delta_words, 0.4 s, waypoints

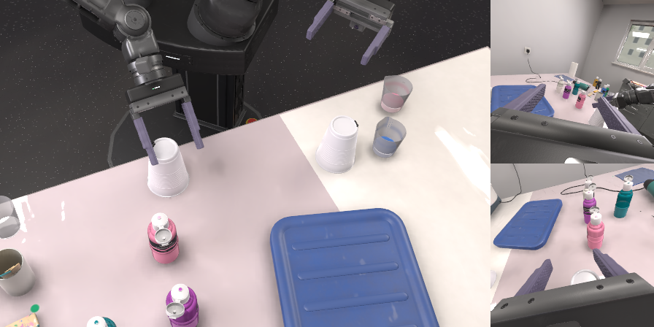R -108 857 639, 34 63 -70, -90 0 -44, 86. L 211 712 804, -52 7 -85, -85 -5 52, 110. Camera 1753, 3 81 58, 100 -4 0

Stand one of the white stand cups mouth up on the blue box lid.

R left 8 down 1 away 9 tipaway 0 close 4 L right 0 tipaway 0
